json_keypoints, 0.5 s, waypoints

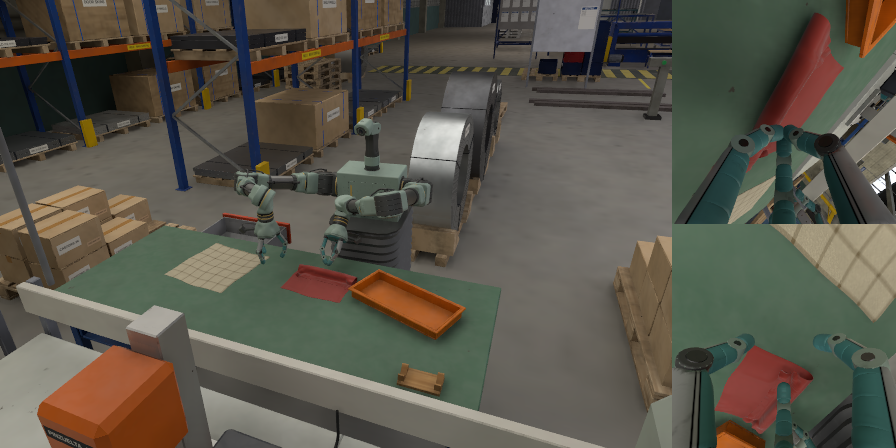R 507 -272 960, 0 0 -100, -100 8 0, 75, tips 0 -46 147, 39 23 147, -40 23 147. L 409 -69 909, 69 -7 -72, 46 82 36, 0, tips 0 7 148, 6 -4 148, -7 -4 147. Base. Camera 1850 511 1814, -84 -32 -43, -34 94 -3
{"right": {"points": [506.9, -271.5, 1079.6, 554.4, -275.8, 959.6, 459.3, -267.9, 959.7], "thumb": [0.0, -45.8, 146.8], "index": [39.2, 22.8, 146.5], "middle": [-39.9, 22.8, 147.1]}, "left": {"points": [325.8, -60.8, 995.6, 413.2, -61.3, 912.8, 404.1, -77.6, 905.7], "thumb": [0.0, 6.7, 147.6], "index": [5.8, -4.2, 148.0], "middle": [-7.1, -4.2, 147.4]}, "base": [0.0, 0.0, 0.000]}

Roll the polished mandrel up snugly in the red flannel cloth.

{"right": {"points": [506.9, -271.3, 1079.7, 554.7, -275.6, 959.7, 459.0, -267.8, 959.7], "thumb": [0.0, -46.0, 146.8], "index": [39.5, 23.0, 146.6], "middle": [-40.3, 22.9, 147.1]}, "left": {"points": [322.7, -64.3, 992.5, 411.5, -63.6, 911.2, 402.9, -80.2, 904.1], "thumb": [0.0, 2.1, 144.4], "index": [-0.2, -1.2, 144.5], "middle": [-0.8, -0.4, 143.8]}, "base": [0.2, -0.2, 0.000]}
